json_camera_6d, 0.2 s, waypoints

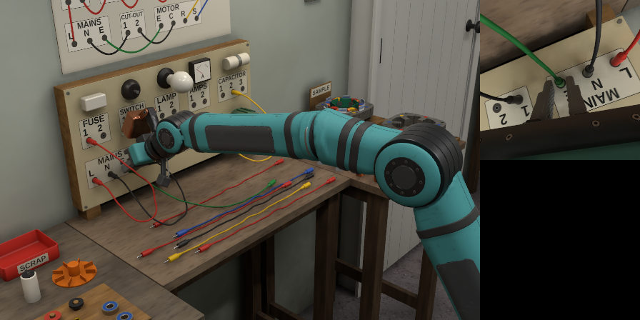R -274 18 1465, -62 36 70, -70 16 -70, 19. Base. Camera 723, -3 -91 -41
{"arm": {"position": [-0.274, 0.018, 1.465], "rotation": [0.359, 0.921, -0.152, -0.696, 0.155, -0.701], "gripper": 0.019}, "base": [0.000, 0.000, 0.000]}

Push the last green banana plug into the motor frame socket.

{"arm": {"position": [-0.274, 0.017, 1.464], "rotation": [0.358, 0.921, -0.152, -0.696, 0.154, -0.701], "gripper": 0.019}, "base": [0.000, 0.000, 0.000]}
